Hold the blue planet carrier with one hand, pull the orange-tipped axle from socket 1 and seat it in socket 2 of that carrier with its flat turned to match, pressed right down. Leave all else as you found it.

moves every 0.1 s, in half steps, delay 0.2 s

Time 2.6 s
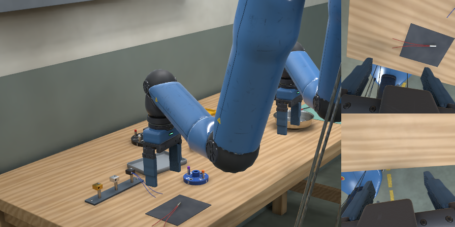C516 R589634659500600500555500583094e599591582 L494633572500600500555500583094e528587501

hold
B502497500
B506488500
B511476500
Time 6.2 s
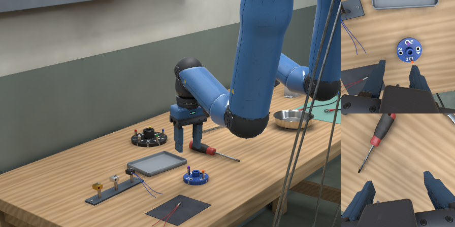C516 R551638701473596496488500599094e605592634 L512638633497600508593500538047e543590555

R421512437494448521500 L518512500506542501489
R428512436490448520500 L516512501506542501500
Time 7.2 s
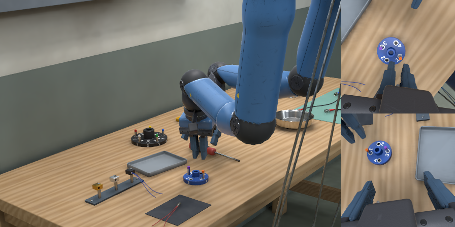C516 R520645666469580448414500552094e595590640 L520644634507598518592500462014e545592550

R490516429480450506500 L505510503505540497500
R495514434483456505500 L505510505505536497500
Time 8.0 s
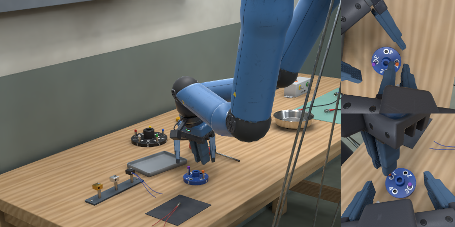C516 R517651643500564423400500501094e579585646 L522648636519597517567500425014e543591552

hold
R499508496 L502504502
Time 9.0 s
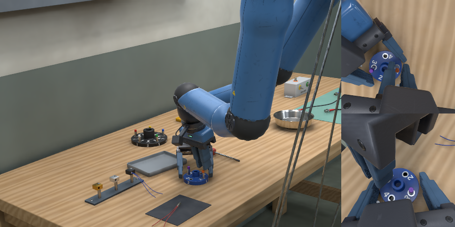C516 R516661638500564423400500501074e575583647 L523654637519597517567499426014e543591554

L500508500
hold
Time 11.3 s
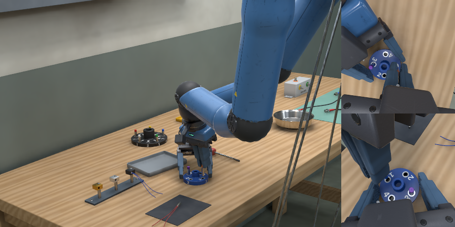C516 R516661638500563423400500501074e574582647 L523651636516597520579500438007e544591550

L480498496500432500500
L478498497500430500500
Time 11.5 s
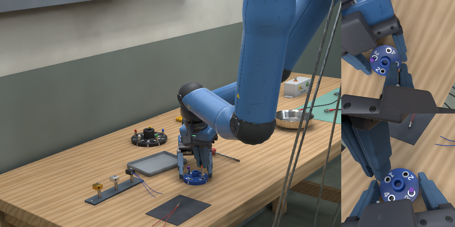C516 R516661638500563423400500501074e574582647 L521651636511597523591500459007e545592548

L476500497500430500500
L476502497500430500500
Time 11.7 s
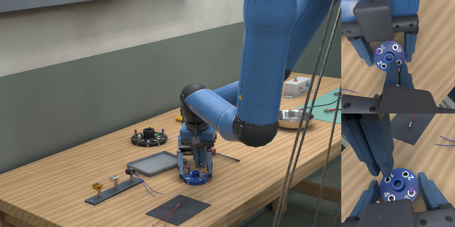C516 R516661638500563423400500501074e574582647 L519651635504597525599500484007e546592546

L478500499500430500500
L479500502500430500500
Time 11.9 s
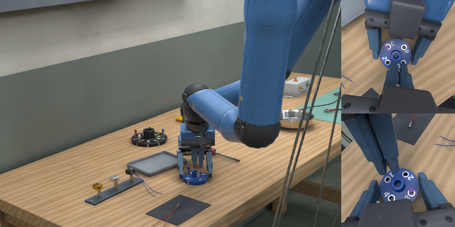C516 R516661638500563423400500501074e574582647 L517651635497597525599500511007e547592545

L479500502500430500500
L481500502500432500500
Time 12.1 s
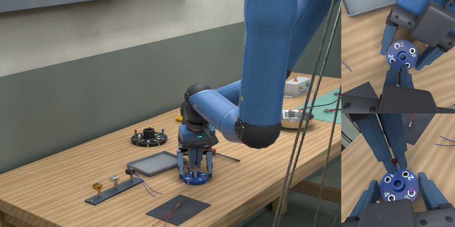C516 R516661638500563423400500501074e574582647 L515651634492597524595500531007e547592545

L487502503500438500500
L491502506500446500500
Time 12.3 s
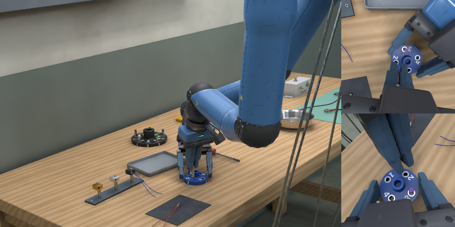C516 R516661638500563423400500501074e574582647 L512651635485597521580500560007e546592547

L495500505500464500500
L498500502500484500500
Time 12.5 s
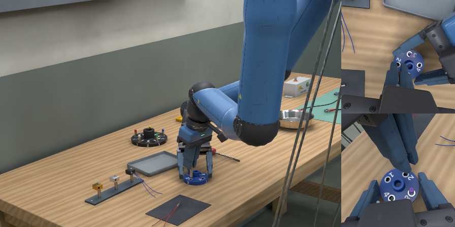C516 R516661638500563423400500501074e574582647 L511651635481597518568500573007e546592548

L500504502500494498500
L500506502
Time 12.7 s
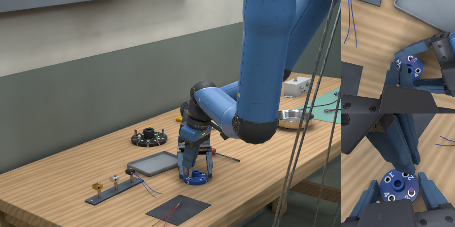C516 R516661638500563423400500501074e574582647 L511651635478597515556500583007e546591550

L498504500
L498504500
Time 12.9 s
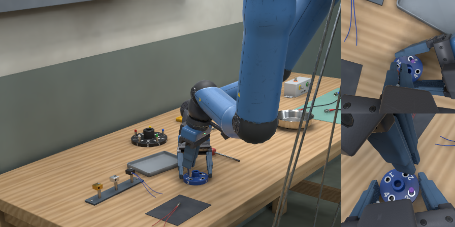C516 R516661638500563423400500501074e574582647 L511652635479597514554500584007e546591551

hold
L500502502
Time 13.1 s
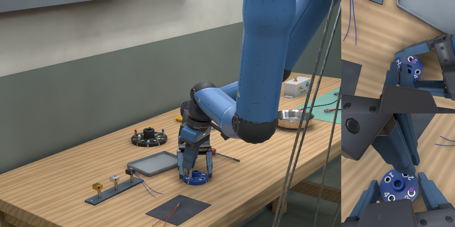C516 R516661638500563423400500501074e574582647 L511652635479597514554499584007e546591551

hold
hold
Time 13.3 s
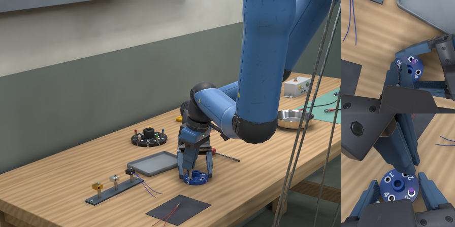C516 R516661638500563423400500501074e574582647 L511653635479597514554499584007e546591551

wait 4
L498500502
hold
hold
hold
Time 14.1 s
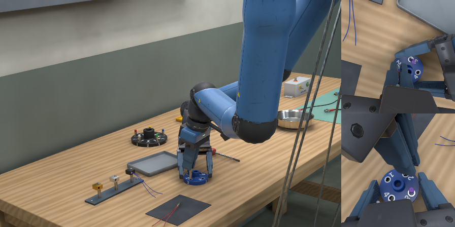C516 R516661638500563423400500501074e574582647 L511653636479597514554499584007e546591551

L500502502
L500504502
L500506502
L500506502
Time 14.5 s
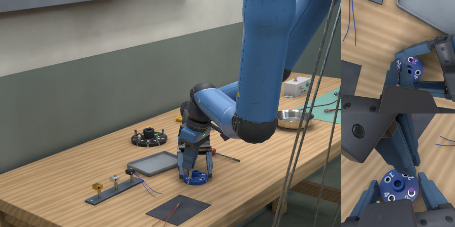C516 R516661638500563423400500501074e574582647 L511653636479597514554499584007e546591551

L500506500
L500508500
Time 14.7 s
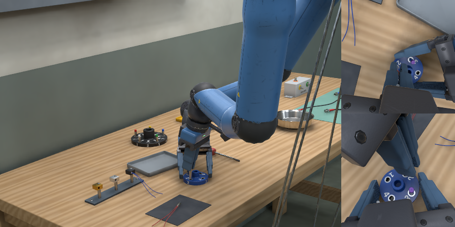C516 R516661638500563423400500501074e574582647 L511653636479597514554499584007e546591551

L498508500
hold
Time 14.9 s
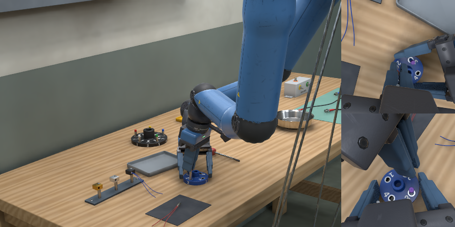C516 R516661638500563423400500501074e574582647 L511654636479597514554499584007e546591551

hold
hold
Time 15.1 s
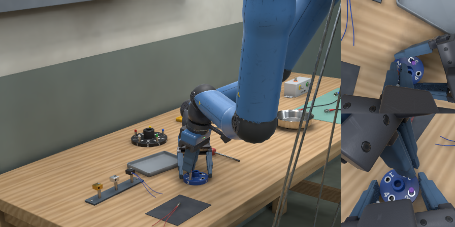C516 R516661638500563423400500501074e574582647 L511655636479597514554499584007e546591551

L500504502
L500508502
L500510502
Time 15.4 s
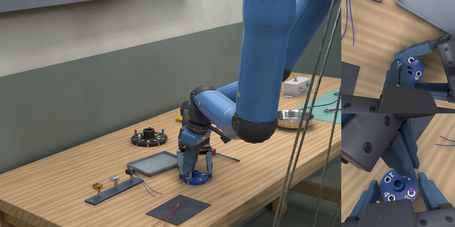C516 R516661638500563423400500501074e574582647 L511655636479597514554499584007e546591551

L500512502
L500514500
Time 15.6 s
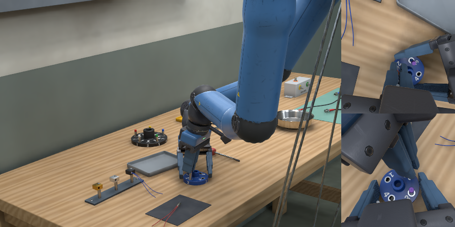C516 R516661638500564423400500501074e574582647 L511655636479597514554500584007e546591551

L500516500
L500512500
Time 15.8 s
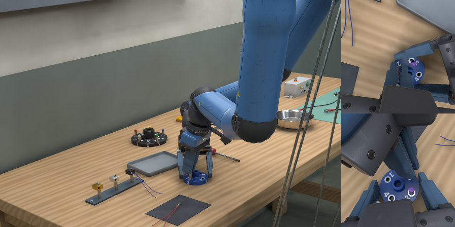C516 R516661638500564423400500501074e574582647 L511656636479597514554499584007e546591551

hold
hold
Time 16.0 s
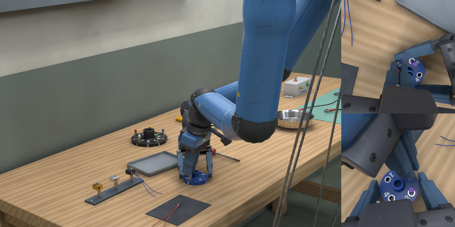C516 R516661638500564423400500501074e574582647 L511656636479597515554499584007e546591551

hold
R500506500502502500520 L498508500
R500502500 L498502500500500500510
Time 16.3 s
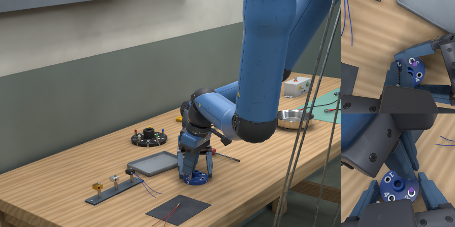C516 R516661638500564423400500501074e574582647 L511656636479597515554499584007e546591551

L500502500500500500506
hold
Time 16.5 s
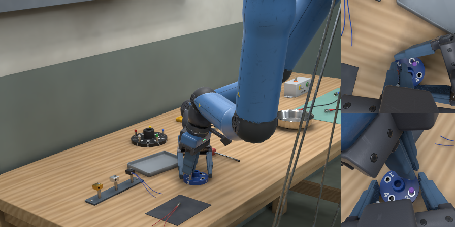C516 R516661638499564423400500501074e575583647 L511656636479597515554499584007e546591551

hold
hold
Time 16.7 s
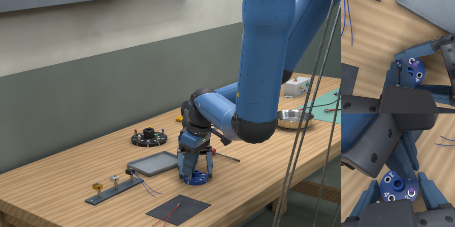C516 R516661638499564423400500501088e575583647 L511656636479597514554499584012e546591551

L500498502
L500496502
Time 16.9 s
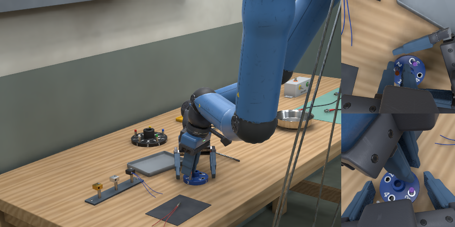C516 R516661638499564423400500501094e575583647 L511657636479597515554499584013e546591551

R499496504 L500484500
R500488510 L500468498
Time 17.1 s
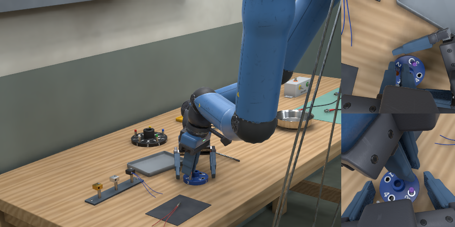C516 R516661638499564423400500502094e576583646 L511656636479597515554499584013e546591551

R500466531 L500444492
R501444553 L499426484498500500517
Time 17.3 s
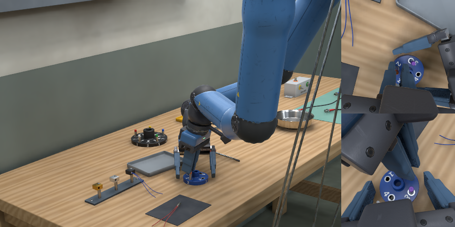C516 R516660639499564423400500502094e576583647 L511653636479597515554499584013e546591551

R502428568 L500420469
R501424572 L500426459
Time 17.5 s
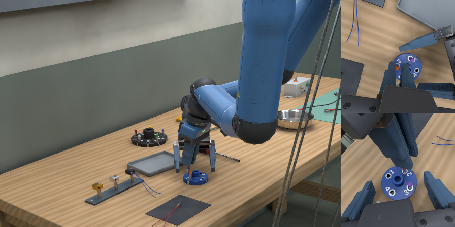C516 R516656643499564423400500502094e576583647 L511647635479597515554499584013e546592550

R500438557 L500444461500500500500
R500458539 L500464469
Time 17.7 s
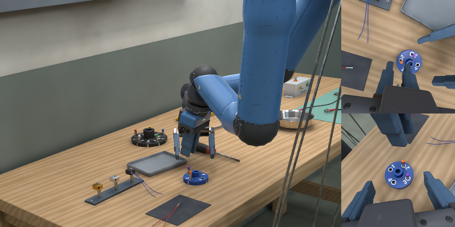C516 R517648651498565424400500502094e577583649 L511638631479597514554500584027e547592548

R500480518 L499484484
hold
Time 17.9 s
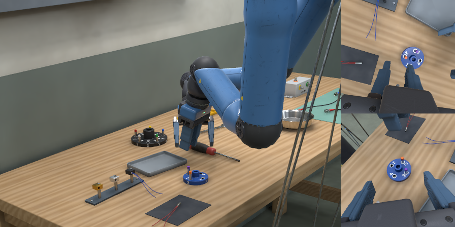C516 R517642657498565424400500502094e577582652 L511633627479597515555499584030e547592545

L500500500
hold
